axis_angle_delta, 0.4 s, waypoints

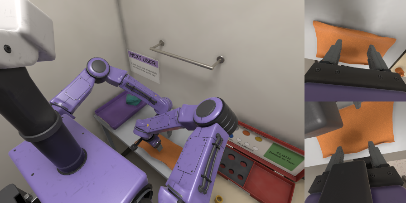R 384 30 894, 27 -2 -96, -12 -99 -1, 64. L 481 36 892, 0 -1 -100, 0 -100 1, 64. Base. Camera 34 -278 1638, 56 48 -68, 60 -80 -7

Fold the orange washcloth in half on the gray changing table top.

right position: 0.1 0.5 -7.2; rotation: -0.13 -0.23 0.97 4.9
left position: -0.4 -0.5 -7.2; rotation: 0.19 -0.11 -0.98 2.2
base: 0.0 0.0 0.0
